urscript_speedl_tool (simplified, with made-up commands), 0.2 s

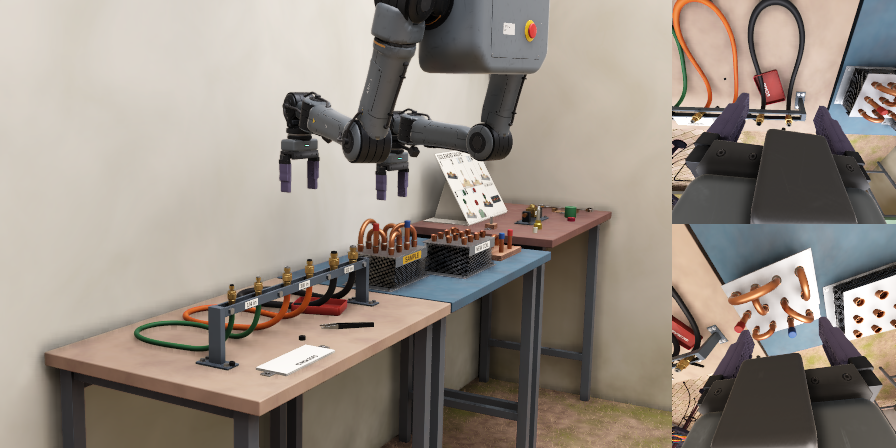R 168 337 2648, 0 100 0, 63 0 77, 94. L -93 282 2366, 0 100 0, 63 0 77, 94. Base. Camera 592, 0 16 99, 100 -1 0

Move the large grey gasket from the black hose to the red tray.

right: speedl(in_tool([0.001, 0.000, -0.002, 0.00, 0.00, 0.00]), a=5)
right: rq_move(0)
left: speedl(in_tool([0.002, 0.000, 0.002, 0.00, 0.00, 0.00]), a=5)
left: rq_move(109)
set_base([0.000, 0.000, 0.00])
